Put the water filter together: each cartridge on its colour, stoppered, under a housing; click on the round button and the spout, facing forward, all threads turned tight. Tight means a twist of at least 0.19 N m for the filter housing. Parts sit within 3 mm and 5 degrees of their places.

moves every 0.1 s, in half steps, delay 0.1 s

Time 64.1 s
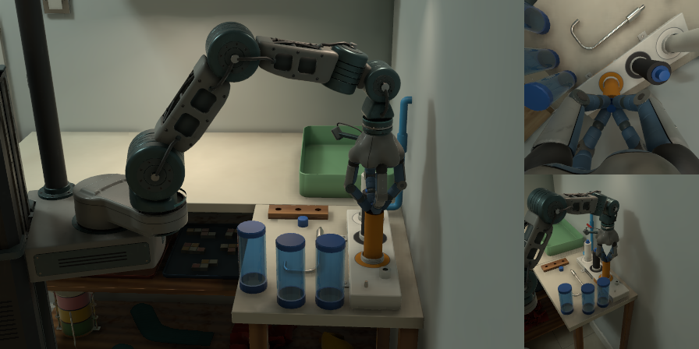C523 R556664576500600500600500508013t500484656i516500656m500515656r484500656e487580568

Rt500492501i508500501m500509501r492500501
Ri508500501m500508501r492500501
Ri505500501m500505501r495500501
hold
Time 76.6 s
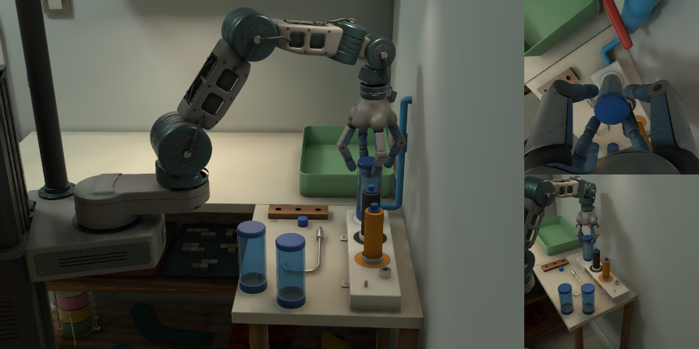C523 R560661623499600499527499404067t500457657i543500657m500543657r457500657e494580602

R500500500502384500500
R500500498502386500500
R500500498500386500500
R500502500500384502500
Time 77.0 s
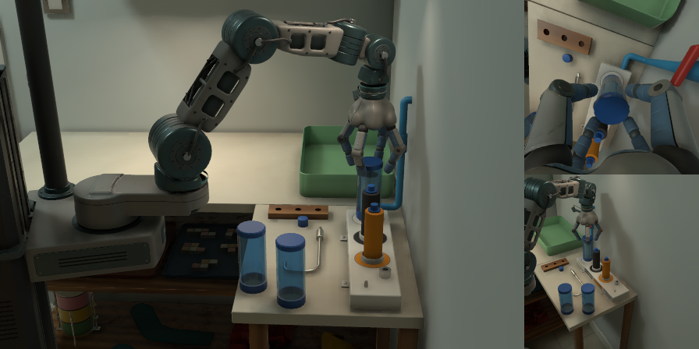C523 R560661623499600500589500455069t500456657i543500657m500544657r456500657e494581600

R500500502500384502500
R500500500502386500500
R500500500502386500500
R500500498502386500500e505510484
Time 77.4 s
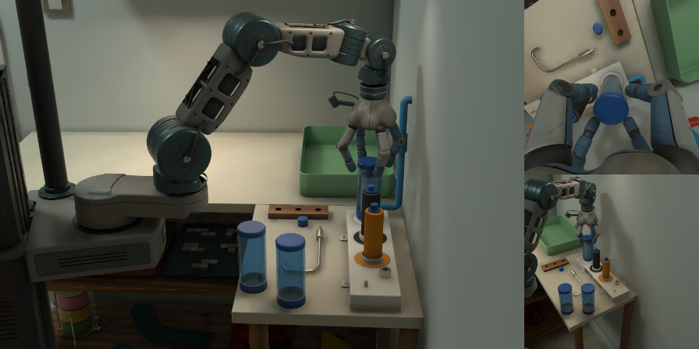C523 R560661623500600500593501536069t500456657i543500657m500544657r456500657e495582598

R500500500500386502500
R500500500500386500500
R500500502502384500500
R500500500502384500500
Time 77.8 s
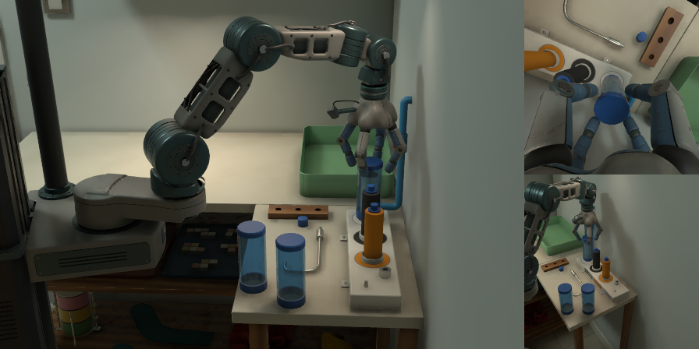C523 R560661623499600500536500593069t500456657i543500657m500544657r456500657e495583596

R500500498500386500500
R500500500500386500500
R500500500500386500500
R500500500502392500500t500505500i495500500m500494500r506500500
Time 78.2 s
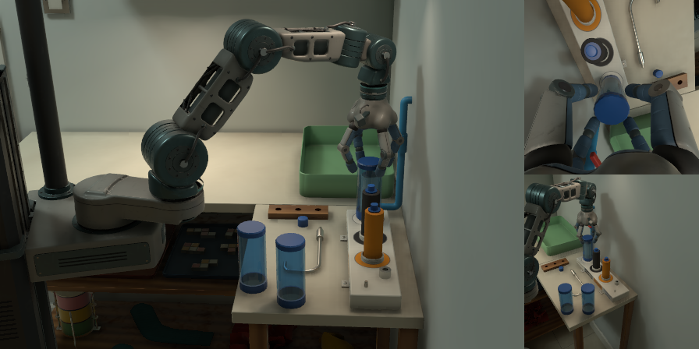C523 R560661623499600500455500589069t500456657i543500657m500544657r456500657e496584594

R500500500502428500500t500511500i489500500m500488500r512500500
R498500500500474498500t500511500i489500500m500488500r512500500
R500500500500538498500t500501499i497500499m500497499r503500499
R500500500500588500500t500504498i492500497m500491497r508500497
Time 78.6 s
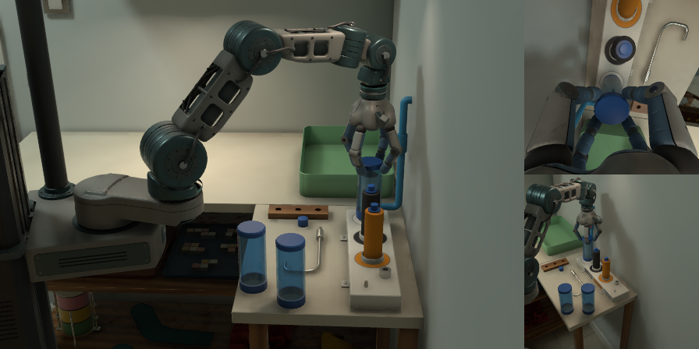C523 R560661623500600500425500566054t500464658i537500658m500537658r464500658e495585594

R500500500500612500500t500509496i485500494m500484494r515500494e500500500
R500500500500614500500t500511496i482500493m500482493r518500493
R500500500500614500500i483500494
R500498500500616500500t500510497
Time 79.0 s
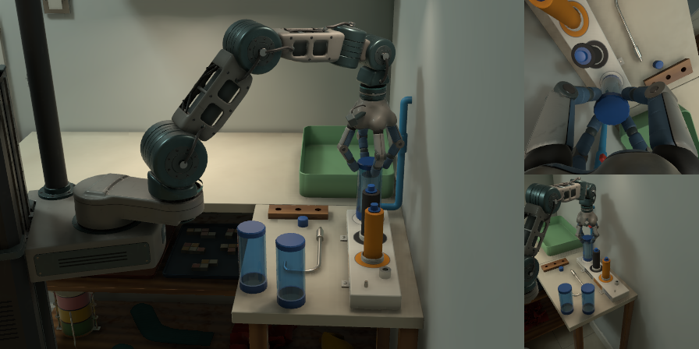C523 R560661623500600500493500600052t500464656i536500657m500535657r465500657e495584594

R500498500500616500500
R500498500500616500500
R500498500500616500500
R500498500500614500500
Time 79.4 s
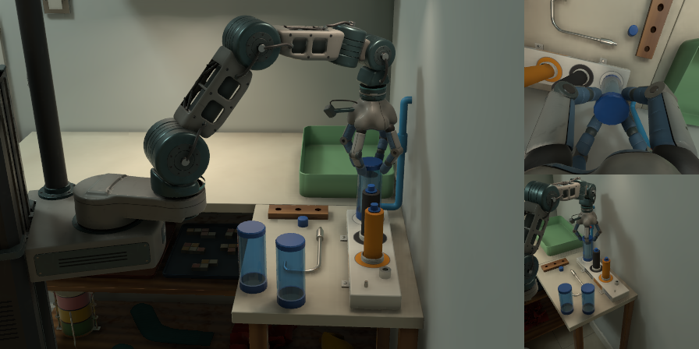C523 R560661623500600500569500572052t500464656i536500657m500535657r465500657e495583595

R500498500500614500500
R500498500500614500500
R500498500500616500500
R500498500500616500500
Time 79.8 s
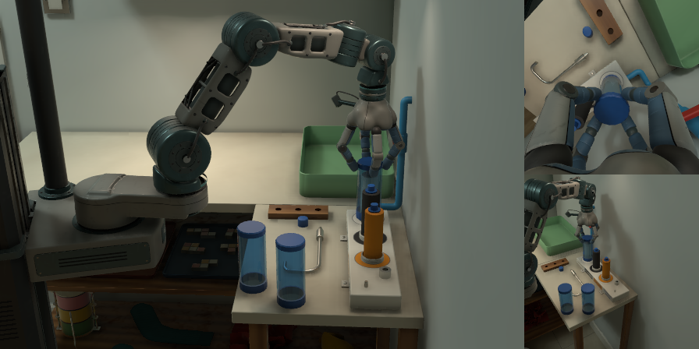C523 R560661623500600500600500498052t500464656i536500657m500535657r465500657e494581597

R500498500500616500500e500498504
R500498500500614500500
R500498500500614500500
R500498500500616500500
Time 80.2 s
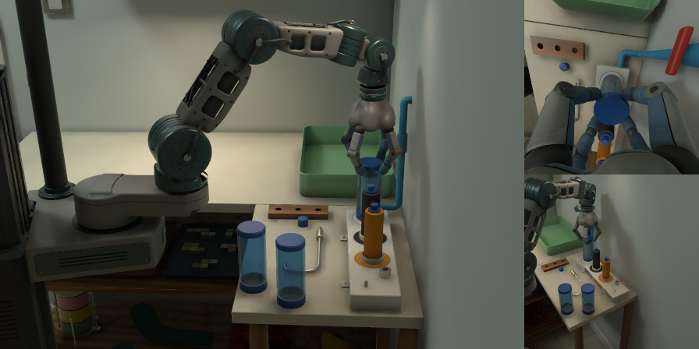C523 R560661623500600500566500425052t500464656i536500657m500535657r465500657e494581599

R500498500500616500500
R500498500500608500500t500507498i487500496m500487496r513500496
R500498500500572500500t500502500i496500499m500496499r504500499
R500498500500532500500t500499500i501500500m500501500r499500500
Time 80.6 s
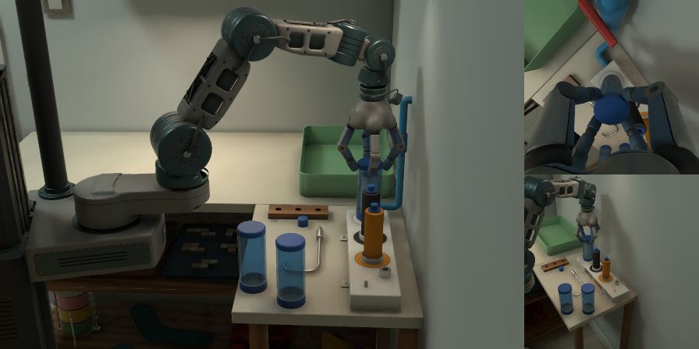C523 R560662623500600500493500400052t500464656i536500657m500536657r464500657e494580601

Rt500497500i503500500m500503500r497500500
R500500500500502500500t500495500i505500500m500505500r495500500
R500500500t500494500i506500500m500507500r494500500
Rm500505500
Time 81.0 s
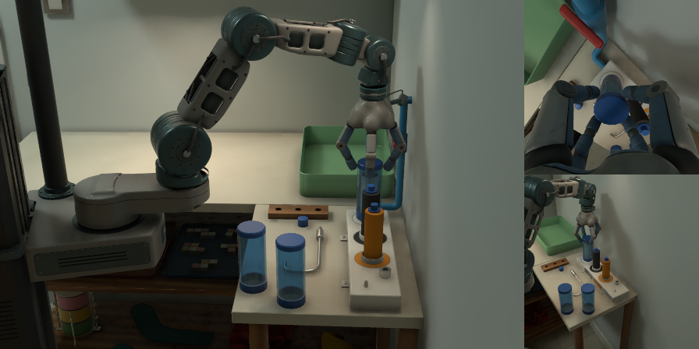C523 R560661623500600500485500401061t500460657i540500657m500540657r460500657e493580602

hold
R500500500500474500500t500499501
R500500500500430500500
R500500500500400500500
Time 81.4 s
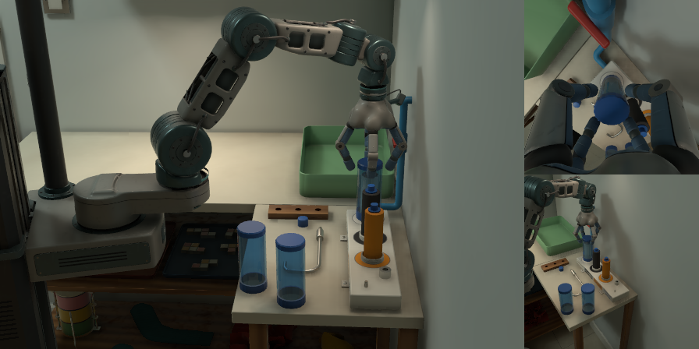C523 R560661623500600500499500400068t500456657i544500657m500544657r457500657e494580602

R500500500500388500500
R500500500500386500500
R500500500500386500500e503506484
R500500500500386500500
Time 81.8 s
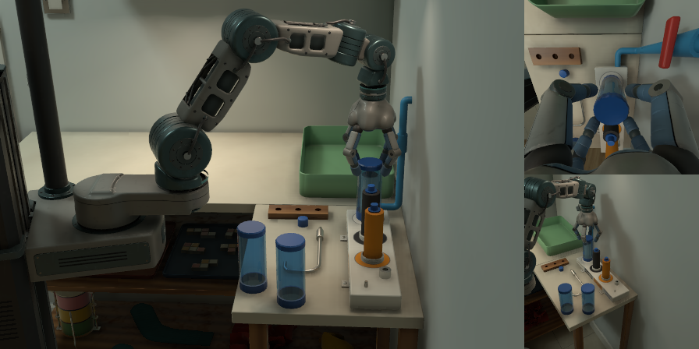C523 R561661623500600500571500429069t500456658i544500657m500544657r456500657e494580600

R500500498500386500500
R500500500500386500500
R500500500500386500500
R500500500500386500500
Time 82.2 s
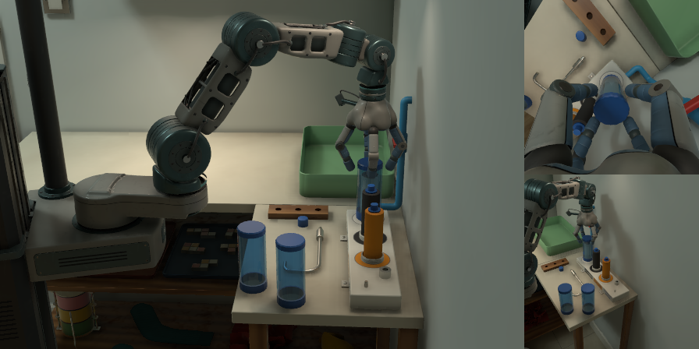C523 R560661623500600500600500504069t500456658i544500657m500544657r456500657e494581597

R500500500500386500500
R500500500500388500500
R500500500500388500500
R500498500500386500500
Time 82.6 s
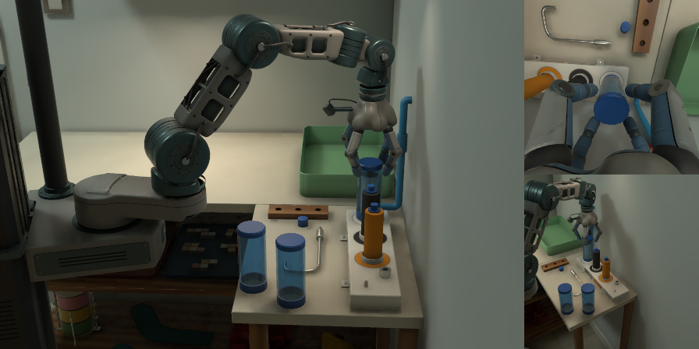C523 R561661623500600500565499576069t500456658i544500657m500544657r456500657e495582596

R500498500500386500500
R498500500500386500500e503512490
R500500500500386500500
R500500500500386500500
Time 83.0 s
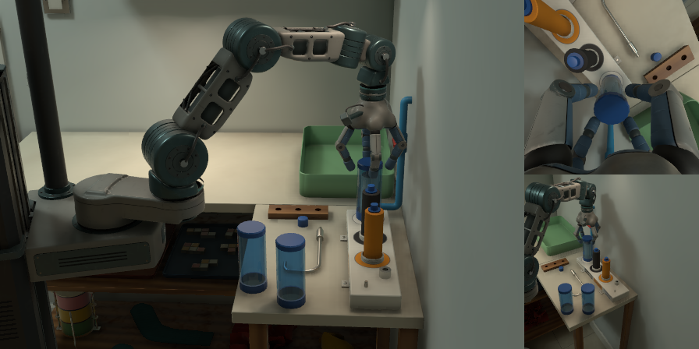C523 R560661623500600501488499599069t500456658i544500657m500544657r456500657e495584594

R500500500500386500500
R500500500500386500500
R500500498500388498500
R500500500500410498500t500512500i489500500m500488500r512500500
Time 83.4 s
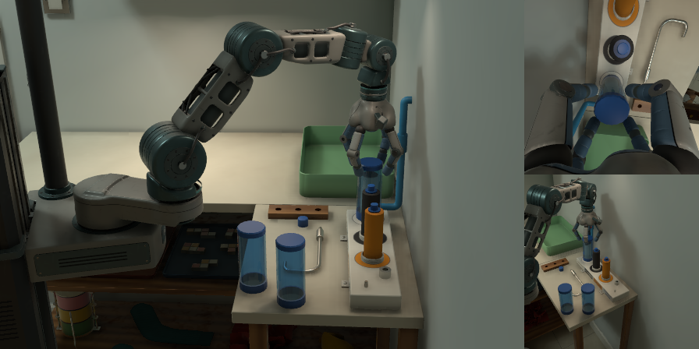C523 R560661623499600500419499559069t500456658i544500657m500544657r456500657e496585593

R500500502500450500500
R500500500500506500500t500508500i489500501m500489500r511500500
R500500500500564500500t500502499i499500500m500498499r501500499
R500502500500602500500t500507497i493500497m500491497r508500497
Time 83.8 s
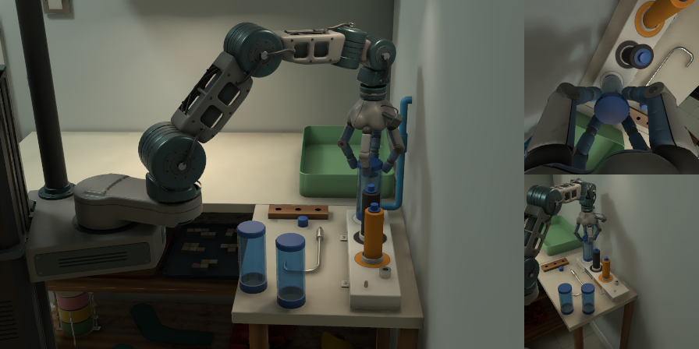C523 R560661623500600500409500540053t500464658i536500658m500536658r464500658e496586593

R500502500500614500500t500512496i486500494m500484494r516500494
R500500500500614500500t500514495i481500493m500480493r519500493
R500500500500614500500e500498502
R500500500500614500500
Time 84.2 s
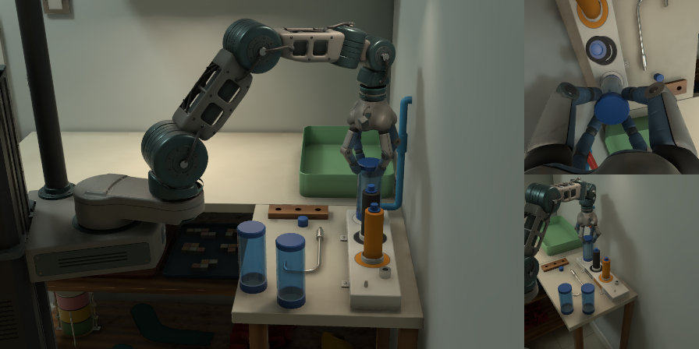C523 R560662623500600500466500594051t500465657i536500657m500536658r465500657e495584594

R500500500500614500500
R500500500500614500500
R500500500500614500500
R500500500500614500500
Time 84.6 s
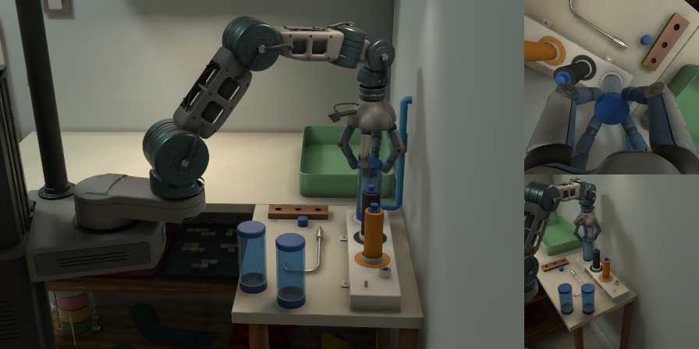C523 R560662623501600500546500589051t500465657i536500657m500536658r465500657e495583595

R500500502500614500500
R500500502500614500500
R500500500500614500500
R500500500500614500500e502500504
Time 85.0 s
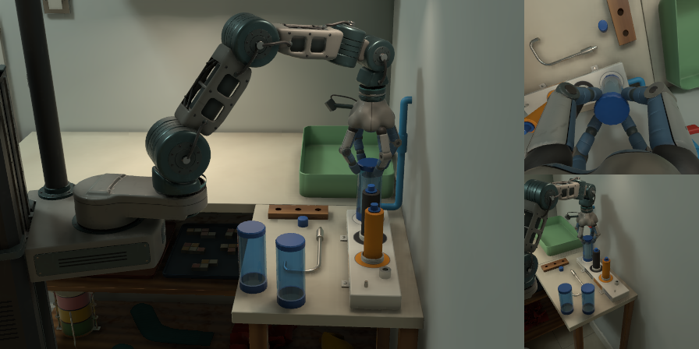C523 R560662623501600500596500526051t500465657i536500657m500536658r465500657e494582597

R500500500500614500500
R502500500500614500500
R502500500500614500500
R502500500500614500500
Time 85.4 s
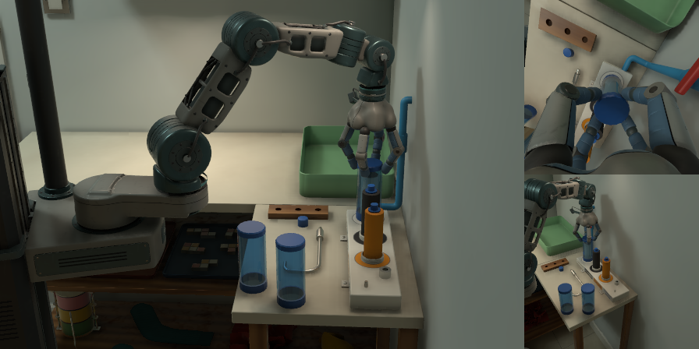C523 R560662623500600499585500447051t500465657i536500657m500536658r465500657e494581598

R500500500500614500500
R500500500500614500500
R500500500500614500500
R500500500500590500500t500506498i491500497m500490497r509500497
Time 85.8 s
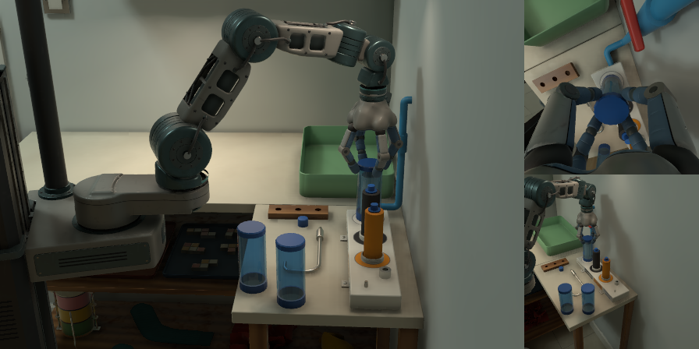C523 R560662623500600500519500402051t500465657i536500657m500536658r465500657e494580601

R500500500500550500500t500499500i499500500m500499500r499500500
R500500500500518500500t500498500i502500500m500502500r498500500
Rt500496500i504500500m500504500r496500500
Rt500493500i508500500m500508500r493500500
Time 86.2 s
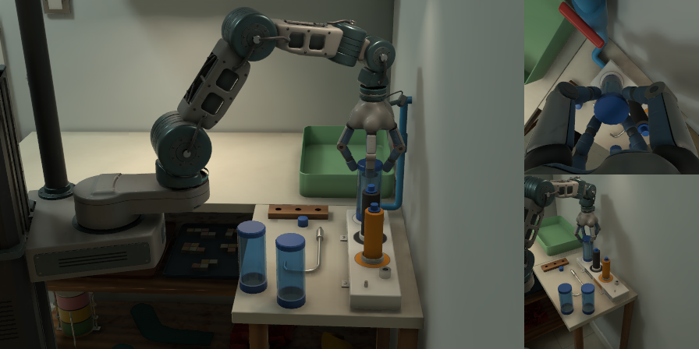C523 R560662623499600500486500401056t500463658i538500657m500538658r463500658e494580602

R500500500500500500500t500493500
Rt500496500i504500500m500504500
R500500500500492500500i501500500
R500500500500454500500
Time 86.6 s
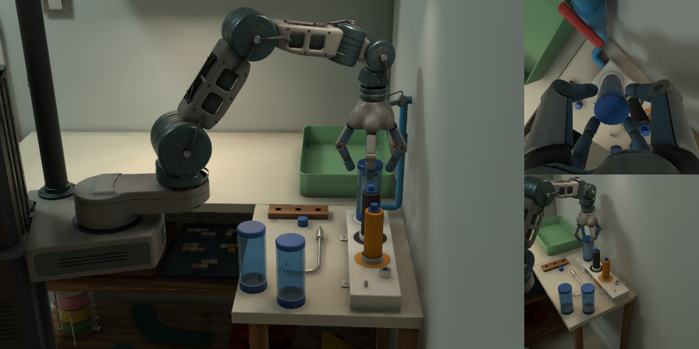C523 R560662623499600500486500401069t500456658i544500657m500544658r457500658e494580602

R500500498500414500500
R500500498500392500500
R500500500500386500500
R500500502500386500500e503506482
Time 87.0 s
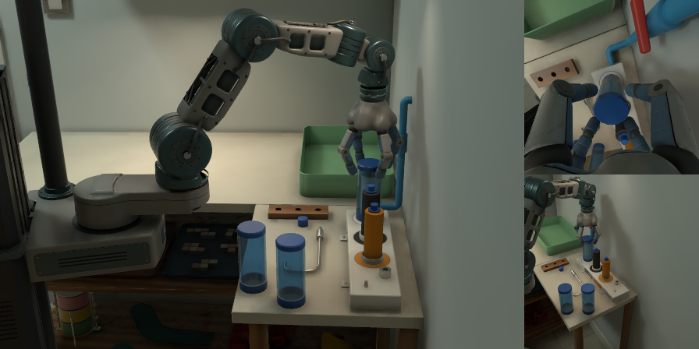C523 R560662623500600499546499411069t500456658i544500657m500544658r456500658e494580601

R500500500500386500500
R500500498502386500500
R500500500500386502500
R500500502500386500500
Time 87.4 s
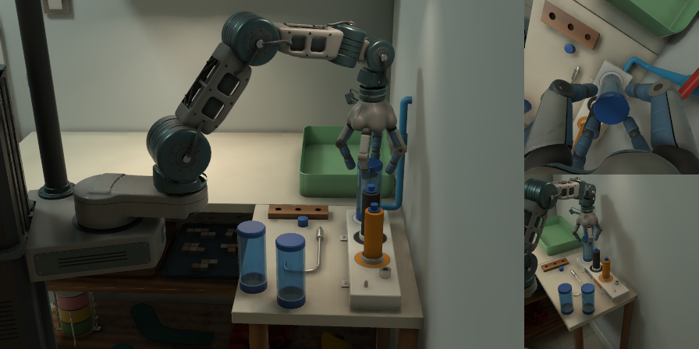C523 R560662623500600500596500473069t500456658i544500657m500544658r456500658e494581598

R500500500500386500500
R500500500500386500500
R500500500500386500500
R500500500500386500500
